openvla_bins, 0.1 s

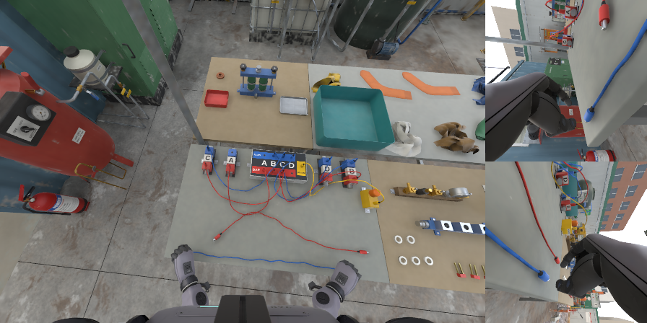R 464 480 714, 76 34 56, 34 -93 12, 13, tips 15 27 124, 22 66 126, 5 44 74, -11 40 66, -27 37 60. L -288 411 740, -73 2 69, -10 99 -13, 14, tips 15 -27 124, 22 -66 126, 5 -44 74, -11 -40 66, -27 -38 60. Base. Head 0 69. Camera 893, 0 -36 -93

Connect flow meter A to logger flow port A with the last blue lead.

128 129 128 128 128 128 35 128 128 128 128 128 128 128 128 128 128 128 128 128 128 128 128 129 128 128 128 128 36 128 128 128 128 128 128 128 128 128 128 128 128 128 128 128 128 128 128 128 128
